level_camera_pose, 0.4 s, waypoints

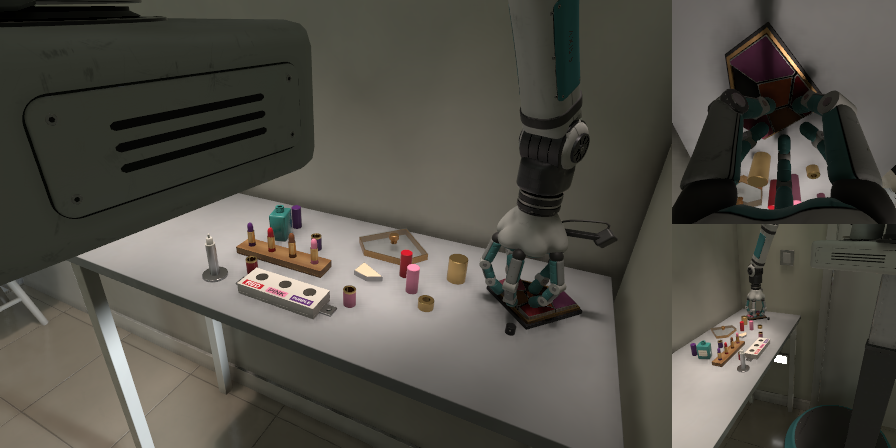R 298 422 572, 0 100 0, -97 0 -24, 43, tips 0 -30 146, 29 -9 146, 17 23 146, -17 24 146, -27 -9 146. Base. Camera 454, -1 46 89, 100 1 0
R575605393500600500403500476043t500500500i500500500m500500500r500500500l500500500 B500500500

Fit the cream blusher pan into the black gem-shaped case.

R574602393500600500403500476047t500498500i503499500m502503500r498503500l496499500
